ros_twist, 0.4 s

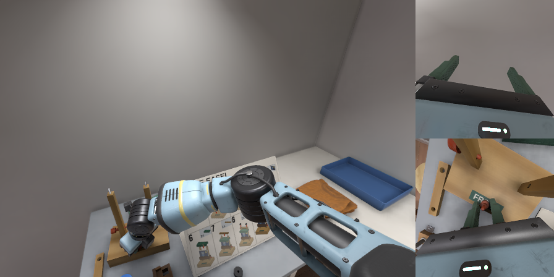R 545 30 56, 29 19 -94, 56 -83 1, 25. L 699 308 776, 99 -16 -2, 14 93 -33, 110. Base. Camera 117 -37 656, 81 -36 -46, -41 -91 0

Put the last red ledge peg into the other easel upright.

right_twist: {linear: {x: -0.001, y: -0.001, z: 0.002}, angular: {x: 0.00, y: 0.00, z: 0.00}}
right_gripper: {position: 0.034}
left_twist: {linear: {x: 0.000, y: 0.000, z: 0.000}, angular: {x: 0.00, y: 0.00, z: 0.00}}
left_gripper: {position: 0.110}
cmd_vel: {linear: {x: 0.000, y: 0.000}, angular: {z: 0.000}}
